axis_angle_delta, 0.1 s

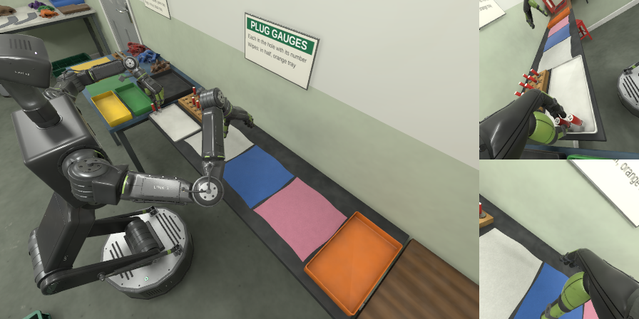R 555 -212 178, 0 0 -100, 100 0 0, 96, tips 15 -12 123, 21 106 124, 4 106 125, -13 107 122, -28 104 102. L 440 339 68, -1 0 -100, -42 91 1, 10, tips 15 -34 125, 24 -58 126, 6 -59 126, -10 -41 66, -22 -39 60. Base. Camera 123 -766 794, 41 51 -75, 77 -64 -1

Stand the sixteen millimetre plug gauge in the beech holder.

right position: 0.0 0.0 0.0; rotation: 0.62 -0.78 -0.02 0.1
left position: 0.0 0.0 0.0; gripper: 0.7; thumb: 0.0 0.0 -0.1; index: 0.0 0.6 0.0; middle: 0.0 0.1 0.0; ring: 0.0 0.0 -0.1; little: 0.0 0.0 0.0
